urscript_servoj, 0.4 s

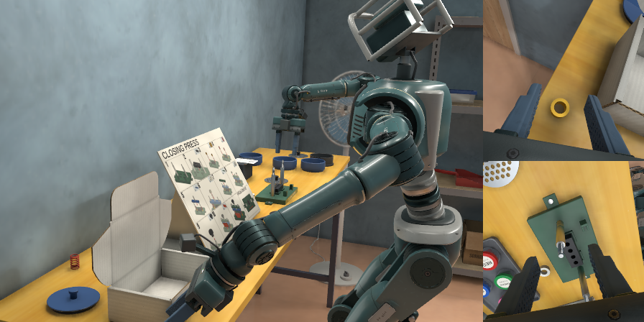R joints 108 69 -111 108 -79 79 -45, 427 -319 153, 2 15 -99, -99 16 0, 54. L joints 92 101 -120 66 -43 27 -49, 345 757 63, 66 19 -73, 26 -96 0, 49. Torso joints 378. Base. Camera -41 1514 544, 32 -92 -22, -94 -34 3
servoj([1.8876, 1.2128, -1.9327, 1.8795, -1.3786, 1.3735, -0.7846]) # right
rq_move(129) # right
servoj([1.6070, 1.7710, -2.1010, 1.1543, -0.7523, 0.4747, -0.8533]) # left
rq_move(142) # left
set_torso([0.378])
set_base([0.000, 0.000, 0.0000])

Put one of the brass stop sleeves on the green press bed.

servoj([1.6362, 1.7555, -2.1682, 1.1360, -0.6790, 0.4604, -0.9127]) # left
set_base([0.000, 0.000, 0.0002])
